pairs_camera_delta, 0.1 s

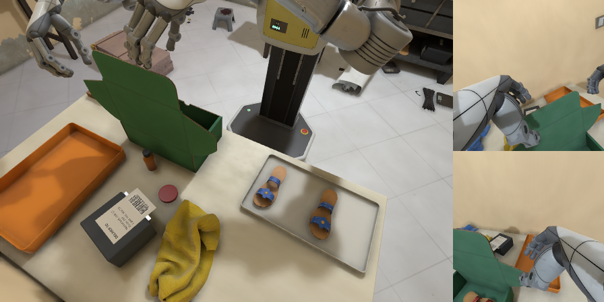R -362 -208 581, 47 72 50, -51 69 -51, 38, tips 14 24 134, 25 78 135, 6 78 135, -11 78 131. L -136 -192 450, -39 57 72, 50 -53 69, 70, tips 12 -8 133, 25 -94 135, 7 -94 135, -11 -95 131. Base. Camera 619, 2 -58 -81

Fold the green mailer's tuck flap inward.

R: position x=+0 y=+0 z=-1 rotation rx=+0.1 ry=-0.1 rz=+0.0 grip=+1 thumb thumb_x=+0 thumb_y=+0 thumb_z=+0 index index_x=+0 index_y=+0 index_z=+0 middle middle_x=+0 middle_y=+0 middle_z=+0 ring ring_x=+0 ring_y=+0 ring_z=+0 | L: position x=-3 y=+8 z=-6 rotation rx=+0.3 ry=-2.4 rz=-1.8 grip=+1 thumb thumb_x=+0 thumb_y=+1 thumb_z=+0 index index_x=+0 index_y=+0 index_z=+0 middle middle_x=+0 middle_y=+0 middle_z=+0 ring ring_x=+0 ring_y=-1 ring_z=+0 | base forward=+0 left=+0 turn_left=+0.0
